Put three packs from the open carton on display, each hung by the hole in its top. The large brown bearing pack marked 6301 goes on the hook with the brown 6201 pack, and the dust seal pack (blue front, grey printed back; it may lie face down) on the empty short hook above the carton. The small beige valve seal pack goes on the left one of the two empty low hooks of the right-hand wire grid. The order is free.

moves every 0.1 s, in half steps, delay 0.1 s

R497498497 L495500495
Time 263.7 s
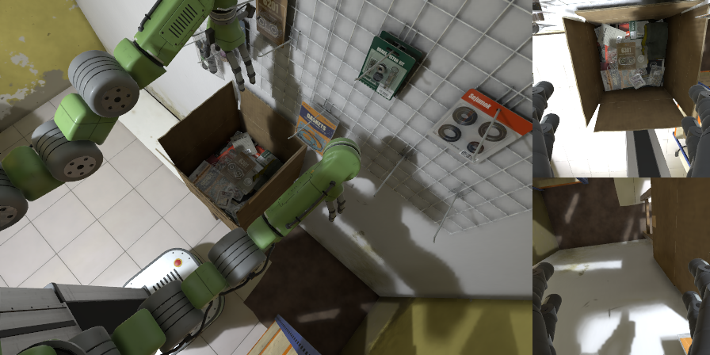C568 R544704314500600500434500575126t518426647i518574647m482574647r482426647e487661265 L479653389500600500566500425126t518574647i518426647m482426647r482574647e424616340

R490506484501500498500 L495498497503500495500
R479518466507498494500 L494494500510498489500
R470530448510496489500 L490490501516498481500
R462536435511494489500 L489486499519498476500
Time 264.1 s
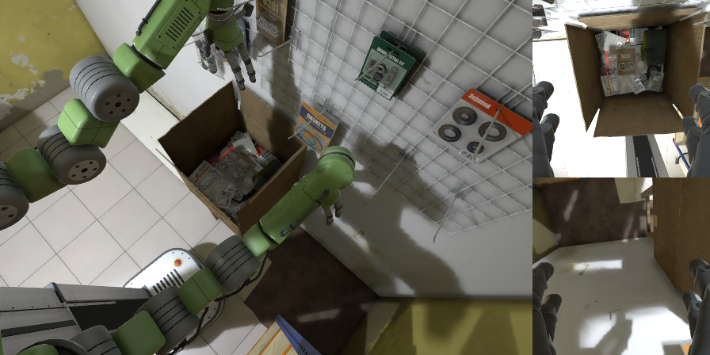C568 R542707310503600503434500575126t518426647i518574647m482574647r482426647e484666261 L479653390505600504567500425126t518574647i518426647m482426647r482574647e422619339

R458540428513494488500 L486492493520498474500
R458542426513494486500e469550461 L486502487522496474500e474586478
R460544428511494487500e469526467 L484528469515496479500e467584463
R460546428513496486500e467518463 L481558445506498490500e462574450
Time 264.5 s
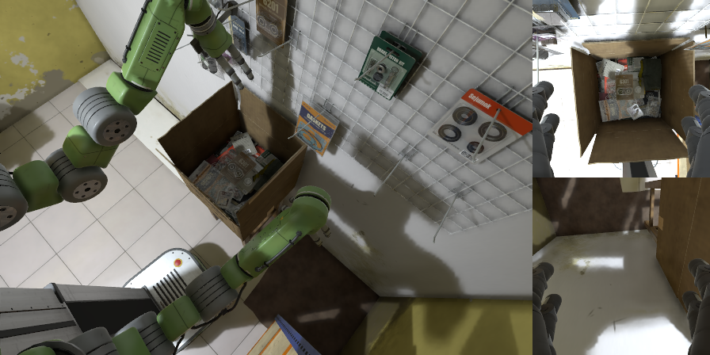C568 R534715296512599512430499572126t518426647i518574647m482574647r482426647e472684247 L477652388524595520568498427126t518574647i518426647m482426647r482574647e416635335

R459546430515496486500e461520461 L480578431499500496500e463572446
R461542432514496484500 L481582427
R465538439513496486500 L481584427498498501500
R471530454508496492500 L479582427498498499500
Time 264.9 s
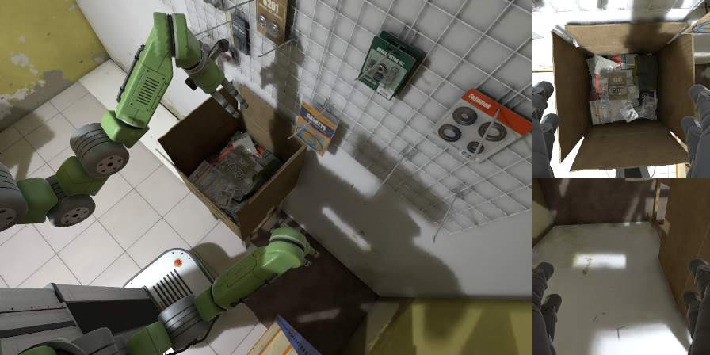C568 R526725282521595522428500569126t518426647i518574647m482574647r482426647e455694231 L474667374528594521568496427126t518574647i518426647m482426647r482574647e408652323

R482518472503498495500 L479584427
L481586428496500501500
R498502499500500500500 L482586430496498501500
L481586428496498499500t500499500i500501500m500501500r500499500
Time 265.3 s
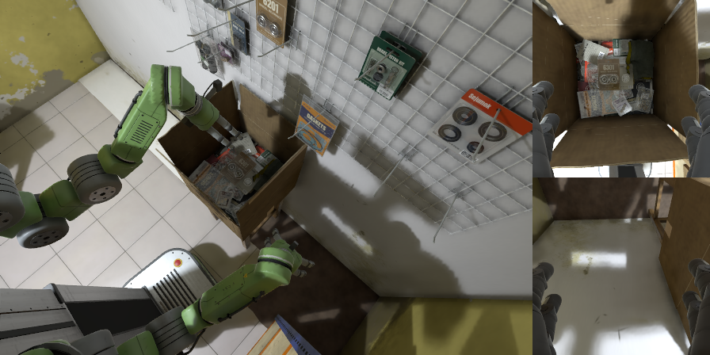C568 R523728277524594525427500568126t518426647i518574647m482574647r482426647e447699225 L469685359529593521569495428126t518574647i518426647m482426647r482574647e399668312

L485586429t500496500i500504500m500504500r500496500
L490586432494498502500t500490503i500515504m500515504r500485504
L497588433492498502500t500498500i500502500m500502500r500498500
Re522542513 L499588434492498500500t500497499i500503499m500503499r500497499e486576479
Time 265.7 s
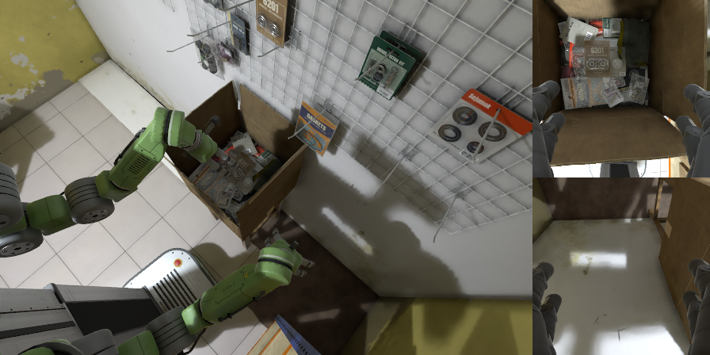C568 R523728277523594525427500568126t518426647i518574647m482574647r482426647e447699225 L467703344529594518570492429117t518567648i518434649m482434649r482566649e391682303

Re522542513 L499588434492498500500t500494498i500505498m500505498r500495498
L495586435492498502500t500491500
L477572429494498502500t500491502i500514502m500514502r500486502
L453552423t500502500i500501500m500501500r500499500
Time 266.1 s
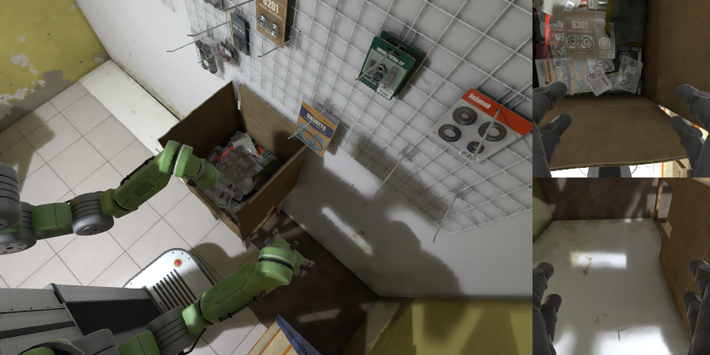C568 R524728277523594525427500568126t518426647i518574647m482574647r482426647e447699225 L467722330528595514571489431105t518560647i518440647m482440647r482560647e386696297

L436544424498500501500t500501499i500500499m500500499r500500499
L432548429495500505500t500500499
Re522542513 L440560437492500510500t500494500i500508500m500508500r500492500
L448574445492500517500t500481501i500528500m500527500r500472500
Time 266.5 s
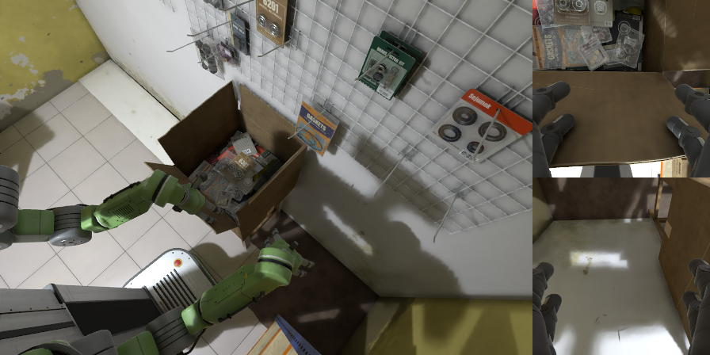C568 R523728277523594525427500568126t518426647i518574647m482574647r482426647e447699225 L454732314526596512572489431101t518560647i518442647m482443647r482558647e370702291

L462588456491500521500t500499500i500498500m500498500r500502500
L470598466488502524500t500505499i500490499r500510499
L494582493489502521500
L521554523492500517500
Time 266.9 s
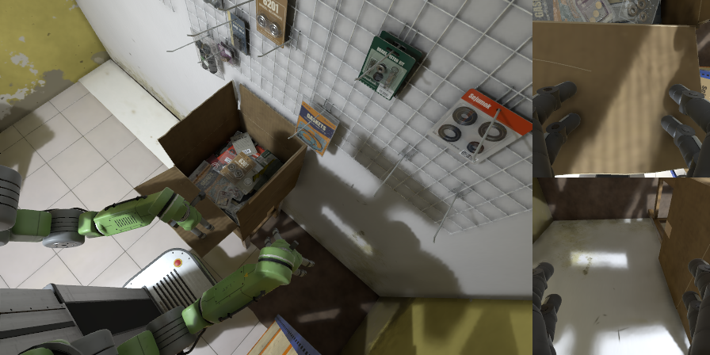C568 R524728277523594525427500568126t518426647i518574647m482574647r482426647e448699225 L446752306511599505573496431094t518556647i518446647m482445647r482554647e364705289

L542518551
L557486568
L564466576501500496500
L564460578503500495500
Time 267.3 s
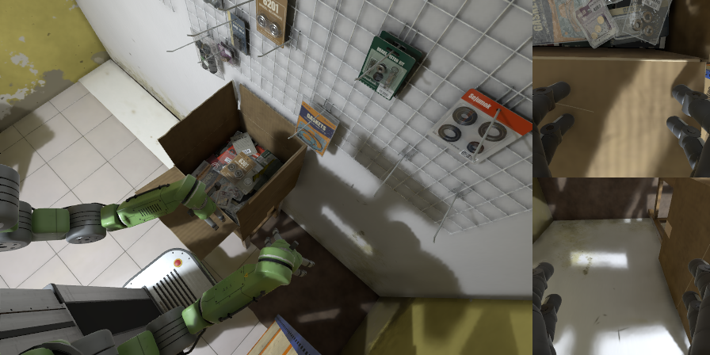C568 R524728277523594525427500568126t518426647i518574647m482574647r482426647e448699225 L456754317505600503573498432099t518558647i518442646m482442647r482558646e378705293

L557466582507500494500
L549476591510500491500
L538488596513500488500
Re522542513 L528494600517500485500
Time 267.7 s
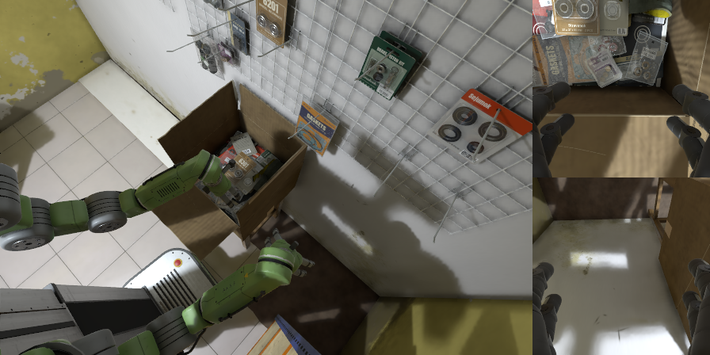C568 R524728277523594525427500568126t518426647i518574647m482574647r482426647e447699225 L469749336510599507573498432099t518558647i518442646m482442647r482558646e392701300

L525496603519500485500
L523498604519498485500
L521500596517498487500
L521500586515500488500
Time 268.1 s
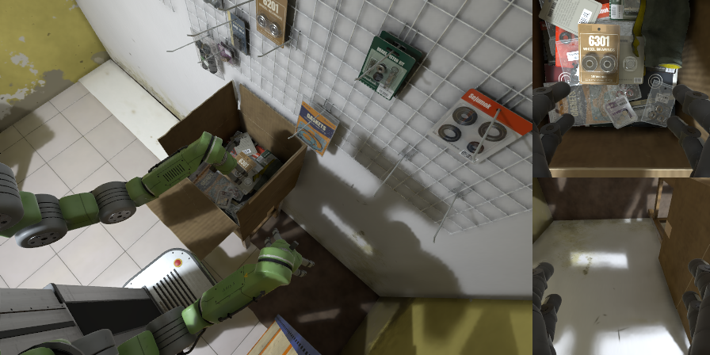C568 R524728277523594525427500568126t518426647i518574647m482574647r482426647e447699225 L475748358519596519573499432099t518558647i518442646m482442647r482558646e397701307

L516500570514500490500
L512498555512500491500
L506498531509500494500
L501498512
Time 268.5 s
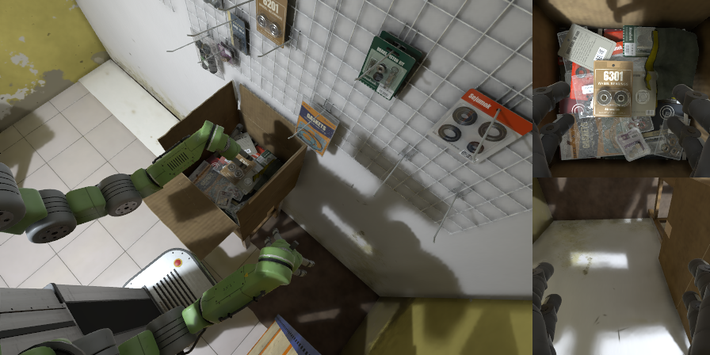C568 R524728277523594525427500568126t518426647i518574647m482574647r482426647e447699225 L478748373525593526573500432099t518558647i518442646m482442647r482558646e400700312

hold
hold
hold
hold
hold
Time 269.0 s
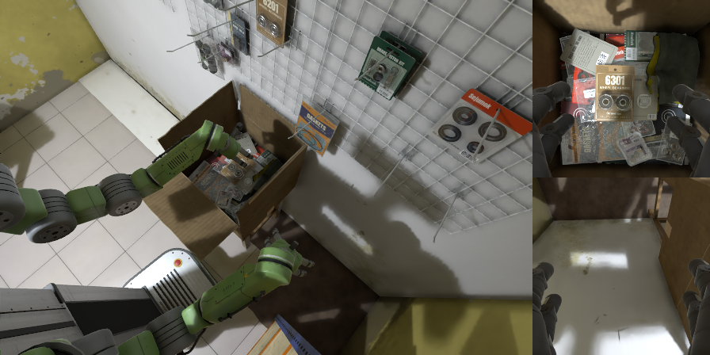C568 R524728277523594525427500568126t518426647i518574647m482574647r482426647e447699225 L479748374525593528573500432099t518558647i518442646m482442647r482558646e400700313

L497498497
hold
hold
hold
R499502498 L498504501
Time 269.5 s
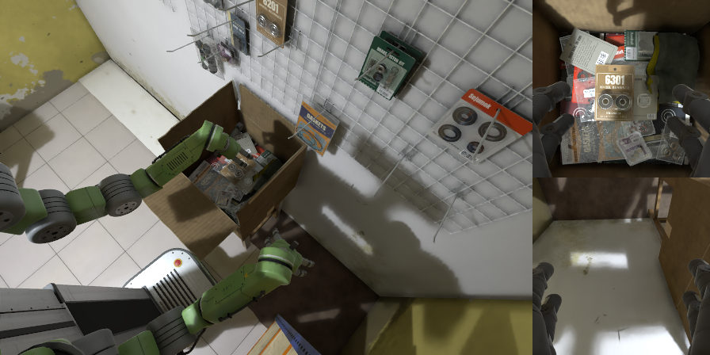C568 R524728277523594525427500568126t518426647i518574647m482574647r482426647e447699225 L479748373525593528573500432099t518558647i518442646m482442647r482558646e399701313

R499514498e502516501 L498514501e501516502
R498530501e502532501 L498528499e501532502
R498544501e501542502 L498542499e500542500
R498550501e500546500 L500552500e500544500
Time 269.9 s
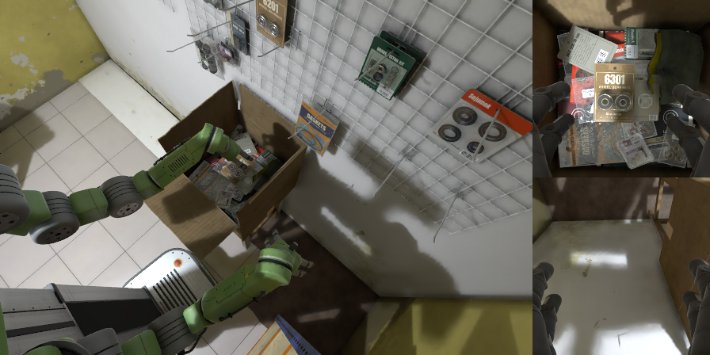C568 R524733277523594525427500568126t518426647i518574647m482574647r482426647e447702225 L478753373525593528573500432099t518558647i518442646m482442647r482558646e399704313

R498550499e500548500 L498552499e501546502
R498546499e500546500 L498544499e501546502
R498542499e502544501 L498540499e501544502
R498542499e502544501 L498542499e502544501
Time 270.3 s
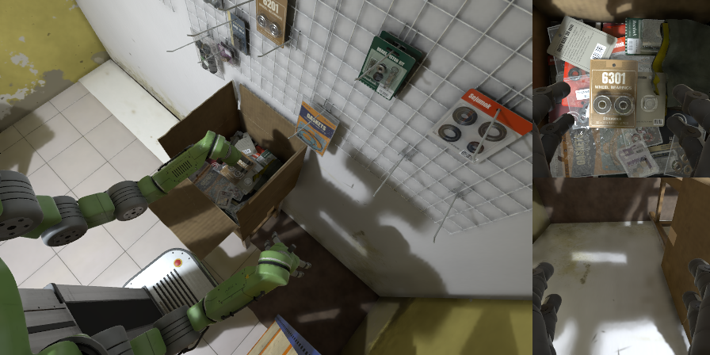C568 R524744277523594525427500568126t518426647i518574647m482574647r482426647e447712225 L479764373525593528573500432099t518558647i518442646m482442647r482558646e399714312

R498542499e502544501 L498542499e502544501
R498542499e502544501 L500542500e502542501
R498538499e502542501 L500538500e502540501
R499528498e505536503 L498526499e502538501
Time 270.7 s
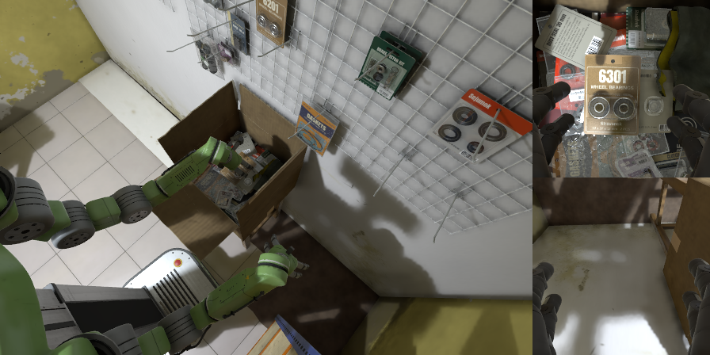C568 R524753277523594525427500568126t518426647i518574647m482574647r482426647e447722225 L479773373525593528573500432099t518558647i518442646m482442647r482558646e399723313

Re505520503 L498512499e502524501
R498500501
hold
hold
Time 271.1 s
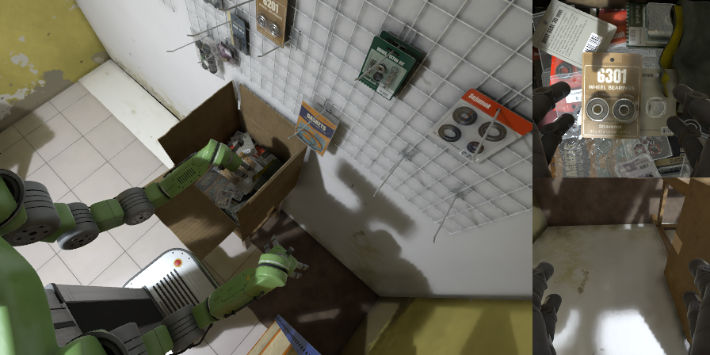C568 R524755277523594525427500568126t518426647i518574647m482574647r482426647e448726225 L479776373526593528573500432099t518558647i518442646m482442647r482558646e399729313

hold
L500506506493500506500
L501516512487500512500
L503522518482500517500
L501526520479500522500
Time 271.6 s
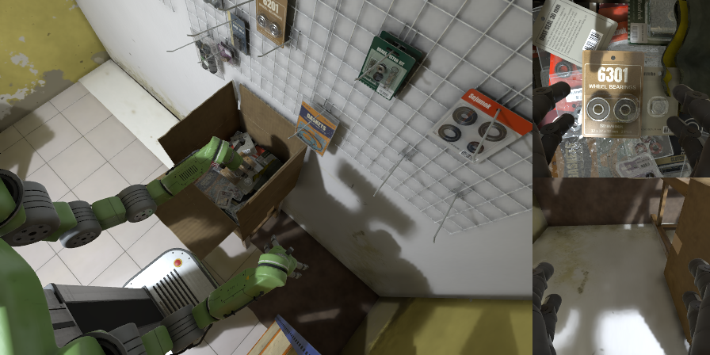C568 R524755277523594525427500568126t518426647i518574647m482574647r482426647e448726225 L479777374522595523573500432099t518558647i518442646m482442647r482558646e403726316

L502524522479500522500
L501524518478500520500
L500518515484500517500
L499512511489500513500
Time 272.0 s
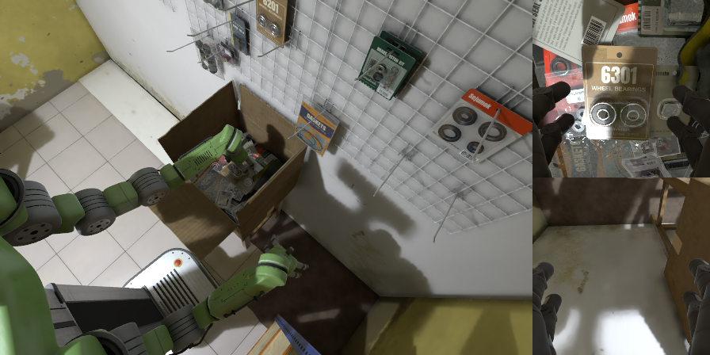C568 R524756277523594525427500568126t518426647i518574647m482574647r482426647e447726225 L479784379506600508573501432099t518558647i518442646m482442647r482558646e414716327

L497504505493500506500
hold
hold
hold
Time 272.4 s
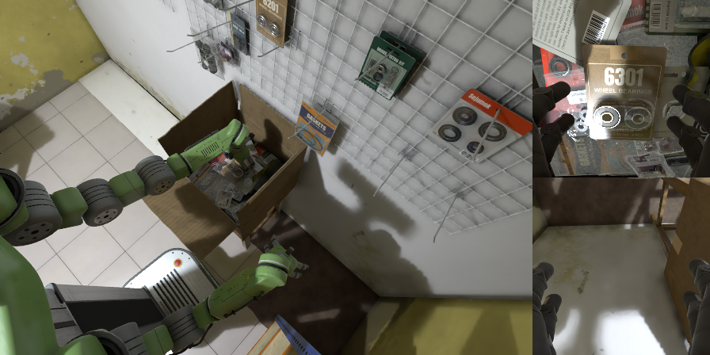C568 R524756277523594525427500568126t518426647i518574647m482574647r482426647e447726225 L479785380500600502573501432099t518558647i518442646m482442647r482558646e419710332

L497516497
L497532495501502498500
L497534495
L497526497501502498500
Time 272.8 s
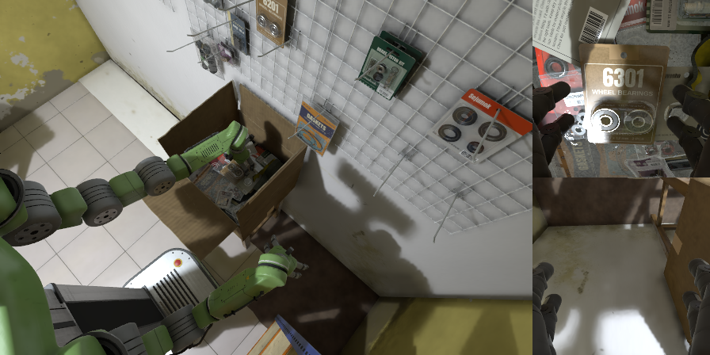C568 R524756277523594525427500568126t518426647i518574647m482574647r482426647e447726225 L479789380500600502573501431099t518558647i518442646m482442647r482558646e419711331

L497512497
hold
L498498499
Lt500496500i500503500m500502500r500497500
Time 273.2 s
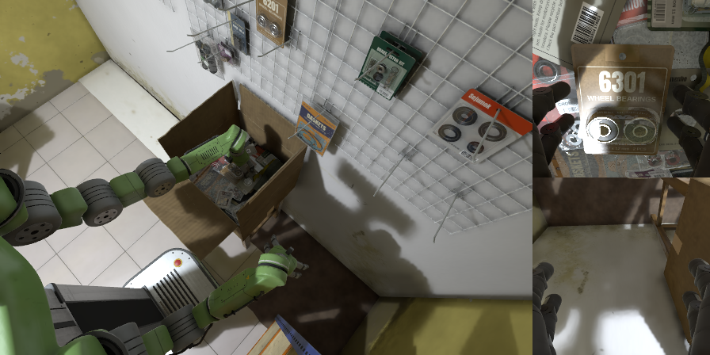C568 R524756277523594525427500568126t518426647i518574647m482574647r482426647e447726225 L479792379501600503572501431099t518558647i518442646m482442647r482558646e418712331

Lt500490500i500509500m500508500r500491500
Lt500488500i500513500m500511500r500487500
Li500512500m500512500r500488500
Lt500495500i500512500m500512500r500488500
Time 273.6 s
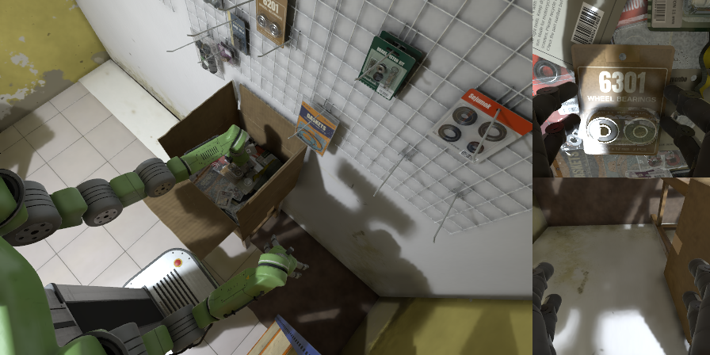C568 R524756277523594525427500568126t518426647i518574647m482574647r482426647e447726225 L479793379501600503572501431079t518547647i518452646m482451647r482548646e418712331

Lt500497500i500511500m500499500r500501500
Lt500496500i500505500m500499500
Lt500494500i500504500
Lt500496500
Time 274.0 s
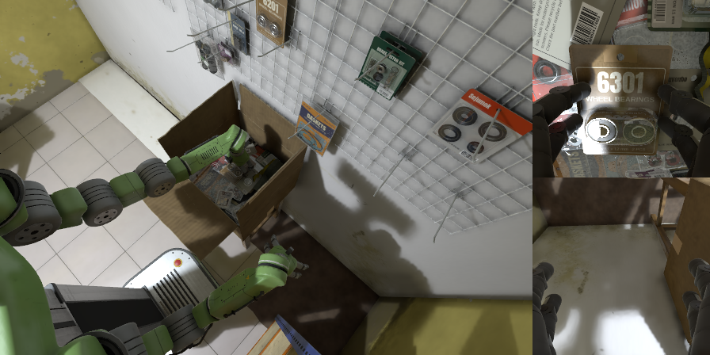C568 R524756277523594525427500568126t518426647i518574647m482574647r482426647e447726225 L479793379501600503572501431063t518542647i518463646m482451647r482548646e418712331

Lt500495500
Lt500498500i500504500m500505500r500494500
Lt500489498i500517497m500519499r500481499
Lt500480495i500530491m500533494r500466494
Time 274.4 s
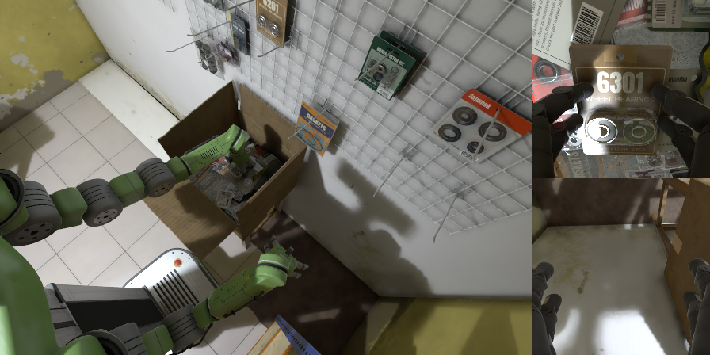C568 R524756277523594525427500568126t518426647i518574647m482574647r482426647e447726225 L479793379501600503572501431055t518537646i518466646m482452647r482546646e418712331

Lt500475492i500535486m500543490r500457489
Lt500508502i500485503m500512500r500490500
Lm500513500r500488500
Lm500516500r500486500
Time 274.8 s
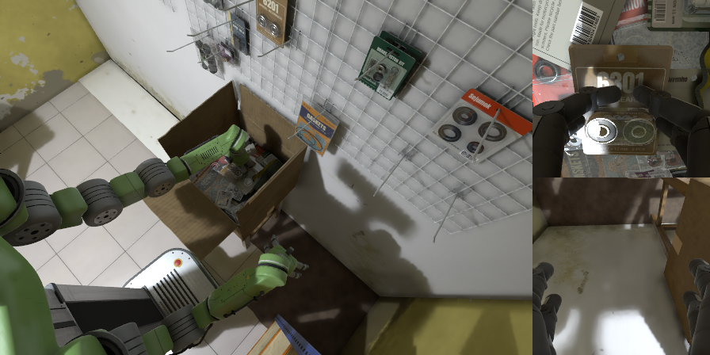C568 R524756277523594525427500568126t518426647i518574647m482574647r482426647e447726225 L479793379501600503572501431025t518524644i518484643m482454647r482545647e418712331

Lt500506501m500518499r500484499
Lm500520498r500482499
L499496498m500522498r500480498
L499484498m500524497r500478498
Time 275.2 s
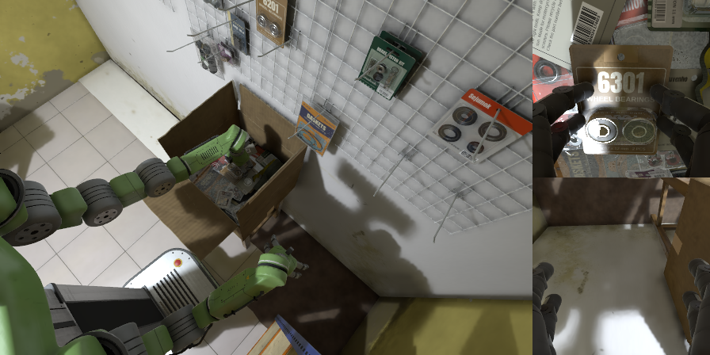C568 R524756277523594525427500568126t518426647i518574647m482574647r482426647e447726225 L479792379501600503572501431054t518535647i518465646m482454647r482546647e418712331

L498468499m500525497r500476498
L498450499t500497500i500505500m500514499r500486499
L495438497499500498500t500486497i500520496m500523497r500477497
L493422496503500495500t500477493i500533489m500536492r500464492
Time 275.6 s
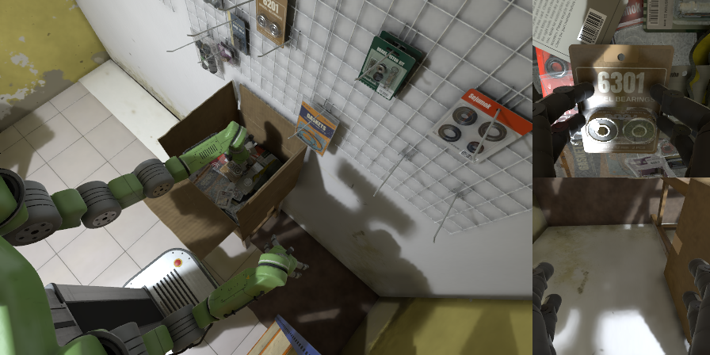C568 R524756277523594525427500568126t518426647i518574647m482574647r482426647e447726225 L479785379502600503572501431050t518533646i518468646m482454647r482546647e417712330

L490414492508500492500t500479493i500529489m500538491r500461491
L486402485513498488500t500514503i500481504m500512500r500488500
L480394480518498483500m500514500r500486500
L478390479520498480500m500516499r500484499
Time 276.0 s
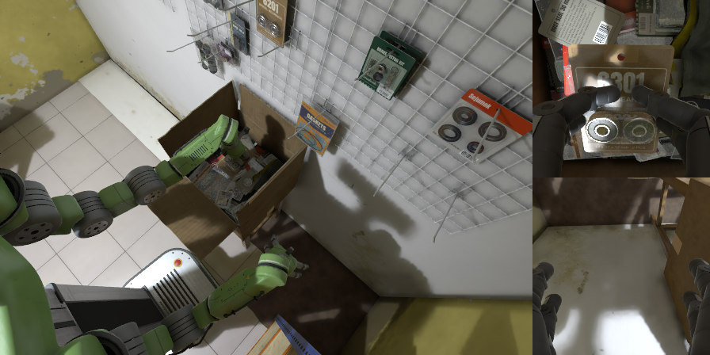C568 R524756277523594525427500568126t518426647i518574647m482574647r482426647e447726225 L477766377510599510573500431025t518524644i518483643m482454647r482546647e411714325

L476390479522500480500m500518498r500482498
L475390482522500480500m500520498r500480498
L471390485522498480500m500522497r500478497
L468392488523498477500m500524497r500476497
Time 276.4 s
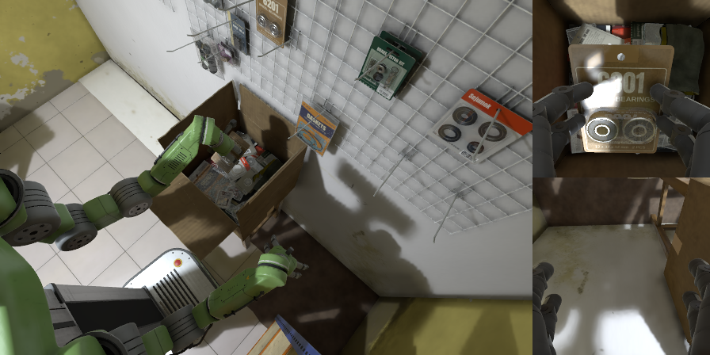C568 R524756277523594525427500568126t518426647i518574647m482574647r482426647e447726225 L472743374525593526573499431055t518535647i518465647m482454647r482546647e401716316

L464396491525500477500m500526496r500474496
L461394494525500477500m500527496r500472496
L460394496525498479500m500529495r500471495
L460396498525498479500m500531495r500469495
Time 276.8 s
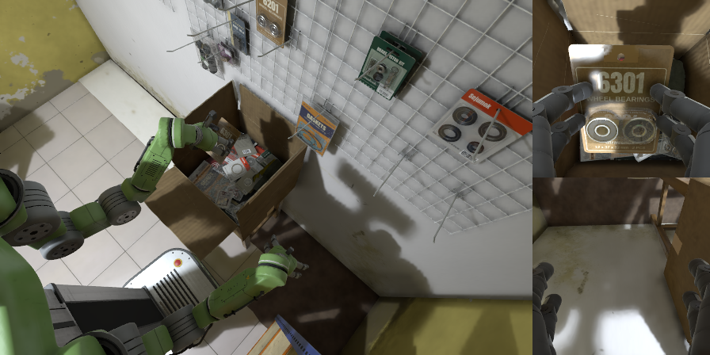C568 R524756277523594525427500568126t518426647i518574647m482574647r482426647e448726225 L465720372541581542573499432055t518535647i518465647m482454647r482546647e393717310

L460396498525500477500m500533494r500467494
L460396498525500477500m500534493r500466493
L462396498525500477500m500536492r500464492
L465394499523500479500m500538492r500462492
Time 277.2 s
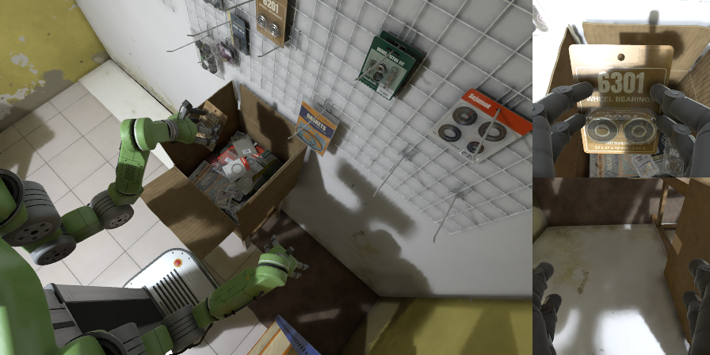C568 R524756277523594525427500568126t518426647i518574647m482574647r482426647e448726225 L457697372553564556573499432055t518535647i518464647m482455647r482545647e388718307

L469394500522500480500m500539491r500461491
L473392501520500480500m500541490r500459490
L478392502520500482500m500542489r500458489
L480390503519498485500m500544488r500456488e525470531
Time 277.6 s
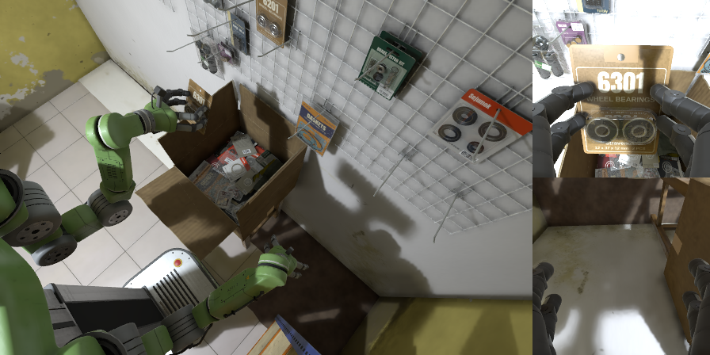C568 R524756277523594525427500568126t518426647i518574647m482574647r482426647e448726225 L451674373561546564573499431055t518535647i518464647m482455647r482545647e387715309

L481390505516498483500m500545488r500455488e529466538
L481390505516500483500m500546487r500454487e530462542
L481390505518500483500m500547487r500453487e528460542
L480392503519500485500
